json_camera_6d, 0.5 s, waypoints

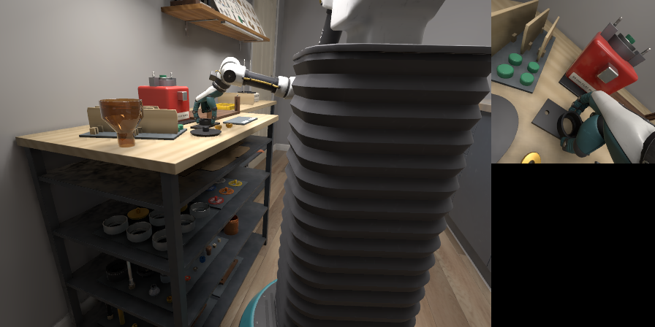R -160 -173 1001, -2 95 32, -93 -13 35, 47, tips 15 15 124, 24 77 126, 6 77 125, -10 40 65, -21 39 59. Base. Camera 1025, 2 -95 -32
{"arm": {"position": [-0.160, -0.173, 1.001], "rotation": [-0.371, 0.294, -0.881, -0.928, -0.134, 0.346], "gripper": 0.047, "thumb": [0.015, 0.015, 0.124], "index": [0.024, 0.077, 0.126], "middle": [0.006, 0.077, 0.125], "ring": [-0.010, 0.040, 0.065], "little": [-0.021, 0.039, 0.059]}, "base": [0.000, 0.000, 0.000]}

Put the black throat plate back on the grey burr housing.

{"arm": {"position": [-0.161, -0.226, 0.983], "rotation": [-0.382, 0.291, -0.877, -0.924, -0.148, 0.353], "gripper": 0.032, "thumb": [0.018, 0.053, 0.114], "index": [0.022, 0.058, 0.122], "middle": [0.005, 0.059, 0.119], "ring": [-0.010, 0.040, 0.059], "little": [-0.021, 0.039, 0.055]}, "base": [0.000, 0.000, 0.000]}
